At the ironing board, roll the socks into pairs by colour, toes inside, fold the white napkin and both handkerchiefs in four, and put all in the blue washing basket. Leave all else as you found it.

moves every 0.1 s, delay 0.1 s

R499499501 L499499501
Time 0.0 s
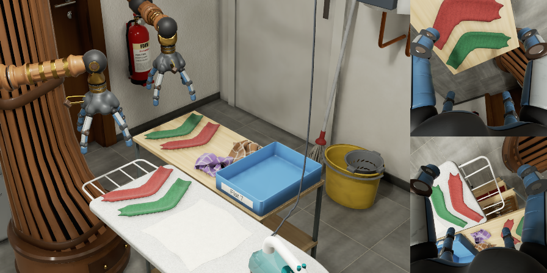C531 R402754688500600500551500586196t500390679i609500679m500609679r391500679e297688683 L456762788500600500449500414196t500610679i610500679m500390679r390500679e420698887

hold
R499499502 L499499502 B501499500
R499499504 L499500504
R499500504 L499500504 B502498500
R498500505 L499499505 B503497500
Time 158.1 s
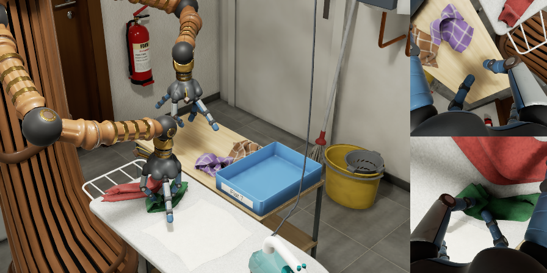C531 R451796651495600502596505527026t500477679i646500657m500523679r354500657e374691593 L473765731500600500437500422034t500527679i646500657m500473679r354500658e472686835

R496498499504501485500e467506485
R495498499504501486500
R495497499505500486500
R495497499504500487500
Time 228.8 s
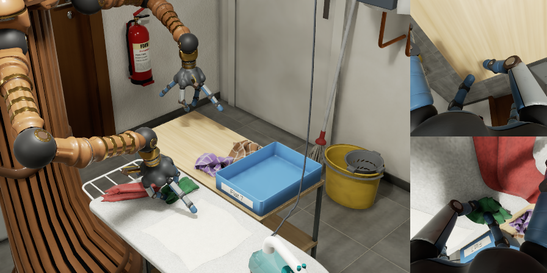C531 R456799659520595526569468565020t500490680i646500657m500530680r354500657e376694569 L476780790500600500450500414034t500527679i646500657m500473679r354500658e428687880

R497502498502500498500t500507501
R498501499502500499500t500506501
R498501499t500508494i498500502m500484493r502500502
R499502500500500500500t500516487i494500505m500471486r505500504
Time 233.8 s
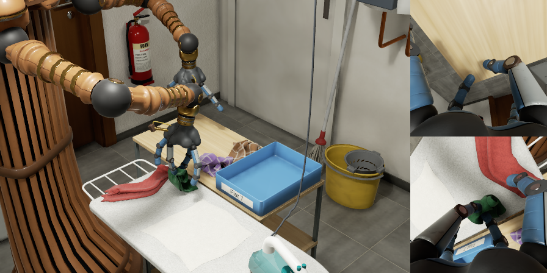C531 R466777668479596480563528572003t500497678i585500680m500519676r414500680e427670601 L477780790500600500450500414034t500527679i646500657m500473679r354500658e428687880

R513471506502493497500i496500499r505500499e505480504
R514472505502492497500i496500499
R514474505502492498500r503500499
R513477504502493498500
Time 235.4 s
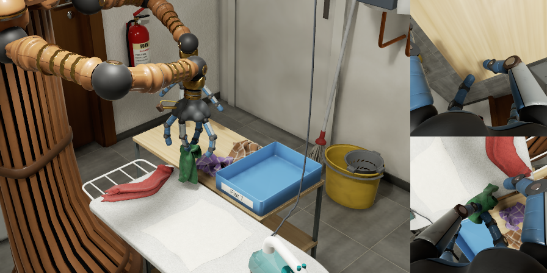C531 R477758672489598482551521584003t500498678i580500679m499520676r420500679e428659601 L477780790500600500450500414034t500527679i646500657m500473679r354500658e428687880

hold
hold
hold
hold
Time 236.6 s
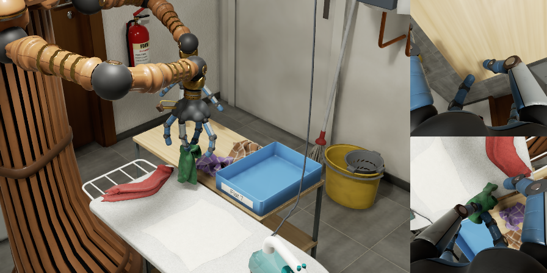C531 R477758672489598482551521584003t500498678i580500679m499520676r420500679e428659601 L477780790500600500450500414034t500527679i646500657m500473679r354500658e428687880

hold
hold
hold
hold
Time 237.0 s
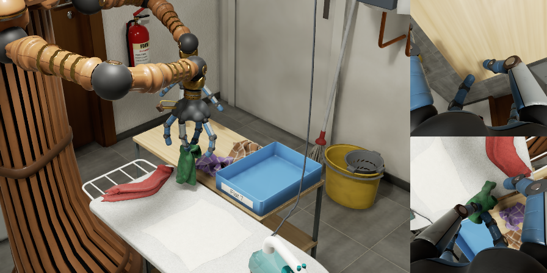C531 R477758672489598482551521584003t500498678i580500679m499520676r420500679e428659601 L477780790500600500450500414034t500527679i646500657m500473679r354500658e428687880

hold
hold
hold
hold
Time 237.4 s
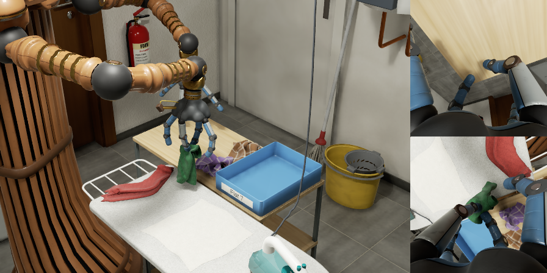C531 R477758672489598482551521584003t500498678i580500679m499520676r420500679e428659601 L477780790500600500450500414034t500527679i646500657m500473679r354500658e428687880

hold
hold
hold
hold
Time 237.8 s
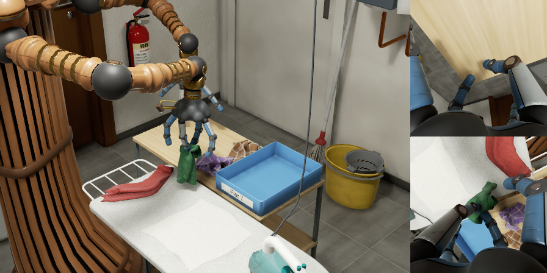C531 R477758672489598482551521584003t500498678i580500679m499520676r420500679e428659601 L477780790500600500450500414034t500527679i646500657m500473679r354500658e428687880

hold
hold
hold
hold
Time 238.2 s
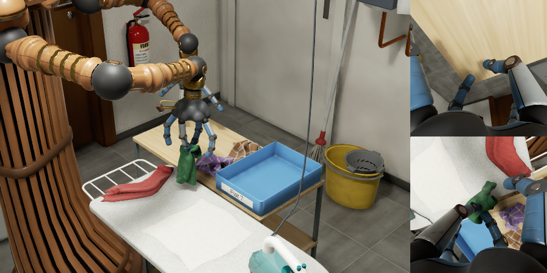C531 R477758672489598482551521584003t500498678i580500679m499520676r420500679e428659601 L477780790500600500450500414034t500527679i646500657m500473679r354500658e428687880

R502497500501498500500
R507495501501496500500
R513491502502493499500e505494506
R520488503502489499500
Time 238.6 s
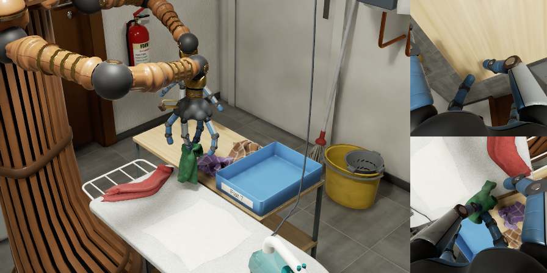C531 R481756672491598483545519587003t500498678i580500679m499520676r420500679e429658602 L477780790500600500450500414034t500527679i646500657m500473679r354500658e428687880

R525486504503486499500
R528487505504485499500
R529489504504484498500
R529491504504483498500e508498512
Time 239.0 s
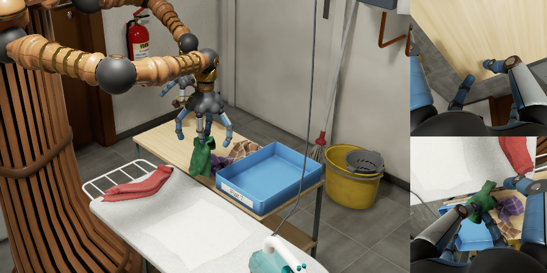C531 R494751674495599486524514596003t500498678i580500679m498520676r420500679e431657606 L477780790500600500450500414034t500527679i646500657m500473679r354500658e428687880

R529494504503483498500
R529496504503484498500
R529499504503484499500
R529501504503484500500
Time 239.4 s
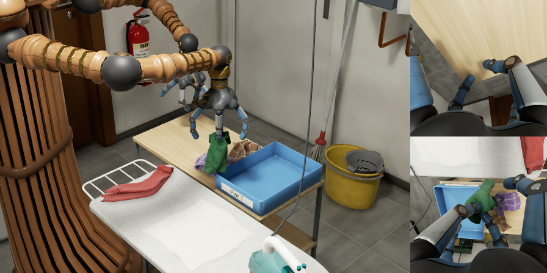C531 R507750677499600491499509600002t500498678i580500679m497520676r420500679e435658611 L477780790500600500450500414034t500527679i646500657m500473679r354500658e428687880

R529502504503484499500e510507518
R529503503503484499500e510506519
R528504503503483499500
R528505503503483499500
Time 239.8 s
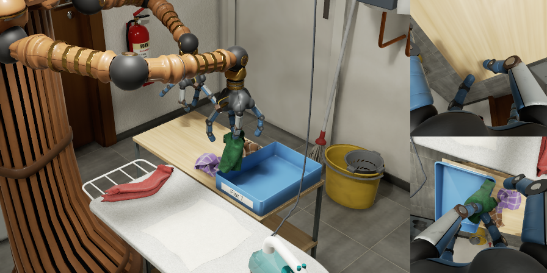C531 R521751678500600495473504596002t500498678i580500679m496520676r420500679e439661619 L477780790500600500450500414034t500527679i646500657m500473679r354500658e428688880

R527506502502484500500
R526507501502484500500
R525510501503485499500
R524513499503486499500e509513529
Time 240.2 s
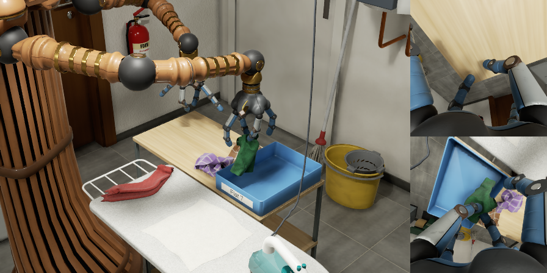C531 R534755679499600500450500587002t500498678i580500679m495520676r420500679e443667629 L477780790500600500450500414034t500527679i646500657m500473679r354500658e428688880

R521520497503488500500e509516533
R517525497503491501500e507520536
R510522498502495501500
R505512498501498500500
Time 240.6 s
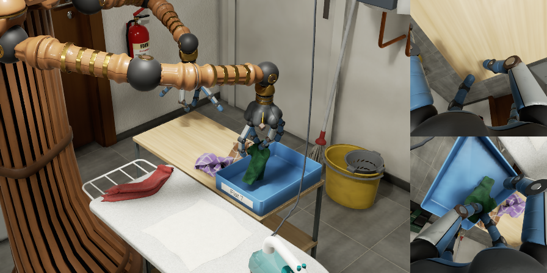C531 R542765679496600504439494579002t500498678i580500679m495520676r420500679e447674643 L477780790500600500450500414034t500527679i646500657m500473679r354500658e428687880

R501505498500499499500
hold
hold
hold
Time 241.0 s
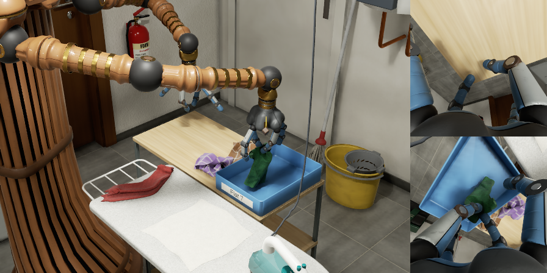C531 R543766678497600504438495578002t500498678i580500679m495520676r420500679e447675644 L476780790500600500450500414034t500527679i646500657m500473679r354500658e428687880

R498499500
hold
hold
R497498500
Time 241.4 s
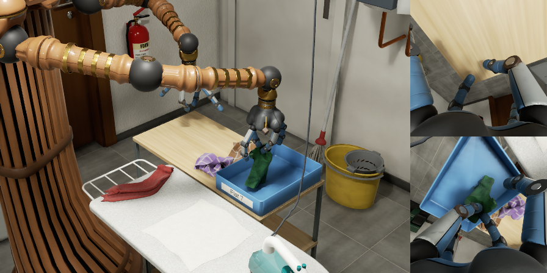C531 R543766678497600504438495578002t500498678i580500679m495520676r420500679e447675644 L477780790500600500450500414034t500527679i646500657m500473679r354500658e428687880

hold
hold
hold
R498499500
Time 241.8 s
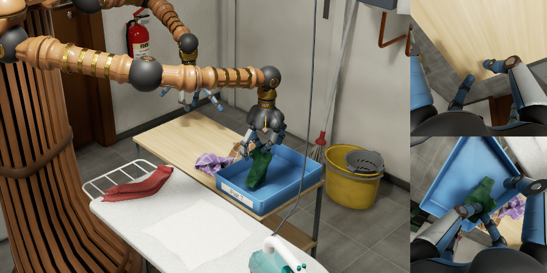C531 R543766678497600504438495578002t500498678i580500679m495520676r420500679e447675644 L477780790500600500450500414034t500527679i646500657m500473679r354500658e428687880

hold
hold
hold
hold
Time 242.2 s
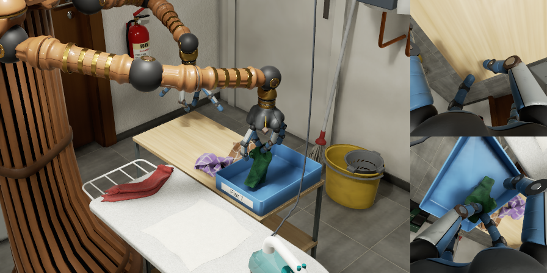C531 R543766679497600504438495578002t500498678i580500679m495520676r420500679e447675644 L477780790500600500450500414034t500527679i646500657m500473679r354500658e428687880

hold
hold
hold
hold
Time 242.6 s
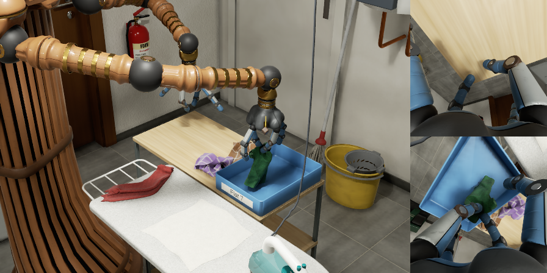C531 R543766679497600504438495578002t500498678i580500679m495520676r420500679e447675644 L477780790500600500450500414034t500527679i646500657m500473679r354500658e428687880

hold
hold
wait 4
R498501499
R499504498
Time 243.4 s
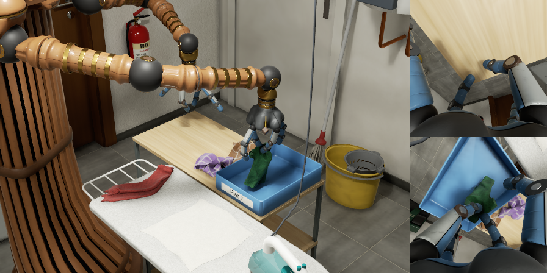C531 R543766679497600504438495578002t500498678i580500679m495520676r420500679e447675644 L477780790500600500450500414034t500527679i646500657m500473679r354500658e428687880

R500508497500500499500
R501511496499500499500
R502514494498500498500
R503515493497500497500
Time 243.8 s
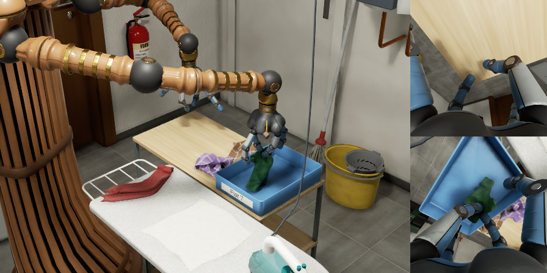C531 R544772677498600503438497578002t500498678i580500679m495520676r420500679e447678647 L477780790500600500450500414034t500527679i646500657m500473679r354500658e428687880

R503514492496500496500
R504513492495500496500
R505513491495500495500
R506513491495500495500
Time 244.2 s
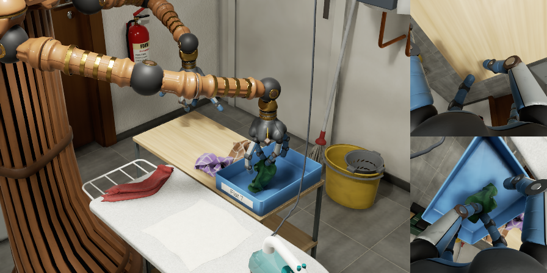C531 R547778673504600496438505578002t500498678i580500679m495519676r420500679e447681649 L477780790500600500450500414034t500527679i646500657m500473679r354500658e428687880

R506512490495500495500
R507511489494500495500
R508511488494500495500
R507511488495500496500
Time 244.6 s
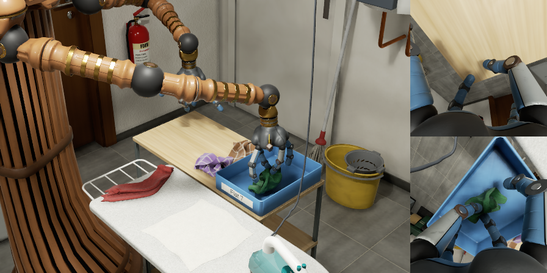C531 R552784668510599488438516577002t500498678i580500679m495519676r420500679e447684654 L477780790500600500450500414034t500527679i646500657m500473679r354500658e428687880

R507509488495500496500
R506506490496500496500
R504503492497500497500
R500501495498500498500
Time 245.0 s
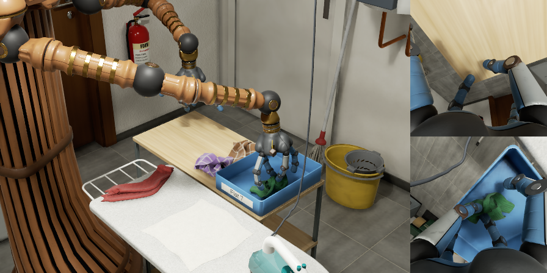C531 R556788664514597482439522576002t500498678i580500679m495519676r420500679e447688662 L477780790500600500450500414034t500527679i646500657m500473679r354500658e428687880

R498500498
hold
hold
R495497498499500499500
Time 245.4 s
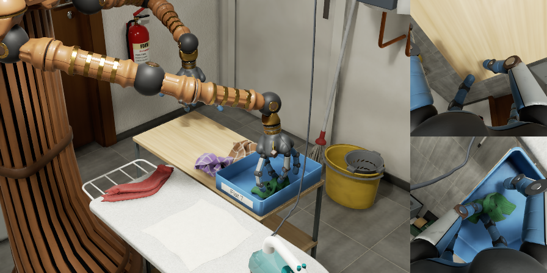C531 R557789663515597482439524576002t500498678i580500679m495519676r420500679e447688664 L477780790500600500450500414034t500527679i646500657m500473679r354500658e428687880

hold
R496498499
hold
hold
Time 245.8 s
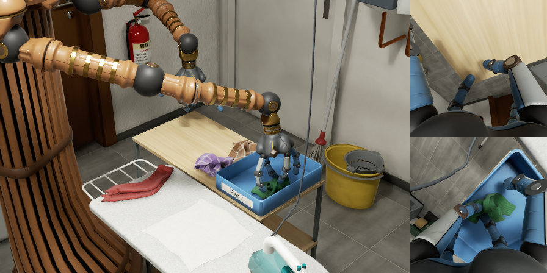C531 R557788663515597481440524576002t500498678i580500679m495519676r420500679e446688662 L477780790500600500450500414034t500527679i646500657m500473679r354500658e428687880

hold
hold
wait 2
R495499501499500499500
R493501502497500497500
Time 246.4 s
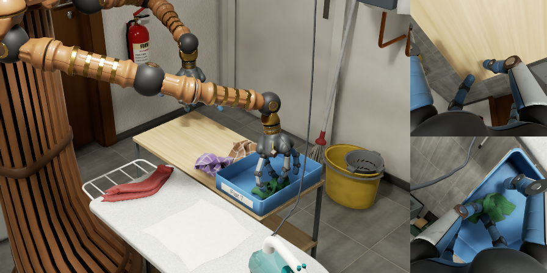C531 R557788663515597481440525576002t500498678i580500679m495519676r420500679e446688661 L477780790500600500450500414034t500527679i646500657m500473679r354500658e428687880

R491503504494500495500e500495482
R491506505492500493500
R491507507491500492500
R490508507491500492500
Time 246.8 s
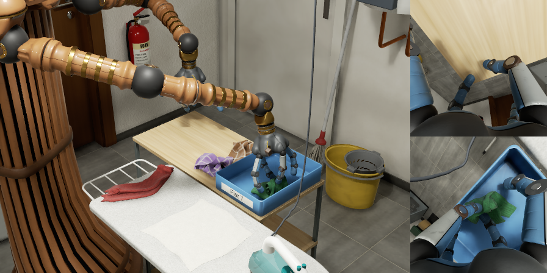C531 R554791665523593471442537573002t500498678i580500679m495519675r420500679e446685652 L477780790500600500450500414034t500527679i646500657m500473679r354500658e428687880

R492508507491500492500
R493508506491499493500
R494506504493499495500
R496503502496500497500
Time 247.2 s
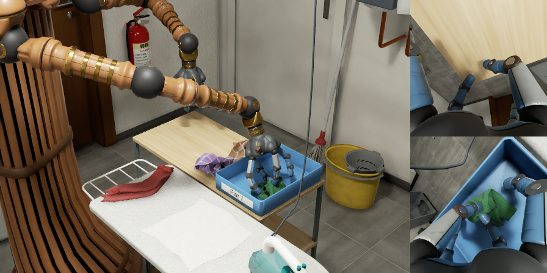C531 R552795668533585459447553566002t500498678i580500679m495519675r420500679e446686653 L477780790500600500450500414034t500527679i646500657m500473679r354500658e428687880

hold
hold
hold
hold
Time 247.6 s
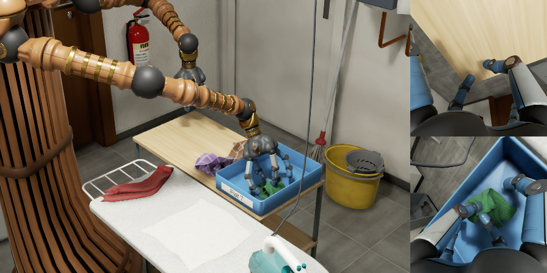C531 R552795668535583457448555565002t500498678i580500679m495519675r420500679e446686654 L477780790500600500450500414034t500527679i646500657m500473679r354500658e428687880

R496501500499500499500
R494503501498499498500
R494504501497498497500
R494504501497498498500
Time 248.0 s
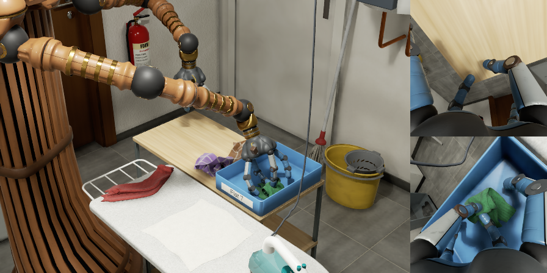C531 R551797669537581455448558563002t500498678i580500679m495519675r420500679e446687653 L477780790500600500450500414034t500527679i646500657m500473679r354500658e428687880

R494504501498499498500
R494503502498499498500
R496501501
R497500500
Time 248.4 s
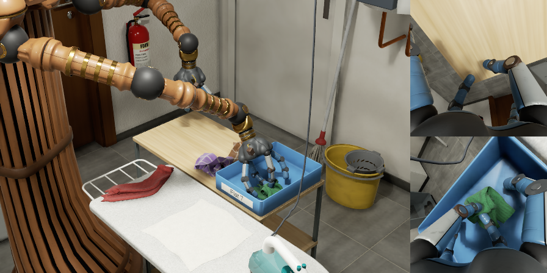C531 R549798669540579453449561560002t500498678i580500679m495519675r420500679e446687653 L477780790500600500450500414034t500527679i646500657m500473679r354500658e428687880

Re501500507
hold
hold
hold
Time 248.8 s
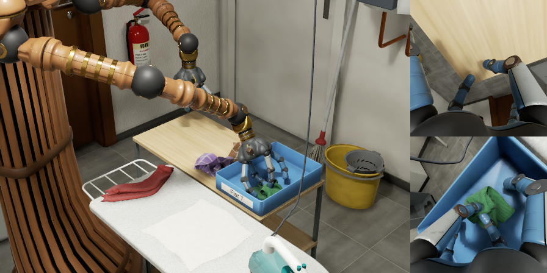C531 R549799669540579453449561560002t500498678i580500679m495519675r420500679e446686654 L477780790500600500450500414034t500527679i646500657m500473679r354500658e428687880

hold
R499498499
R500498498
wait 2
R498499500
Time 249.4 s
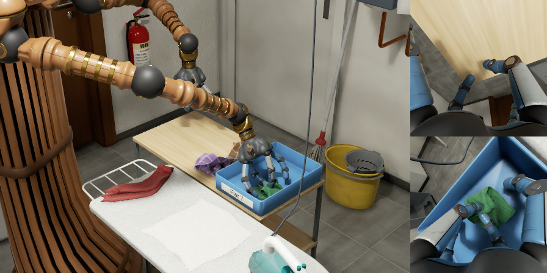C531 R549798669540579453449561560002t500498678i580500679m495519675r420500679e446686654 L477780790500600500450500414034t500527679i646500657m500473679r354500658e428687880

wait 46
Rt500491503m505508502
hold
hold
Rt500499499m502509502
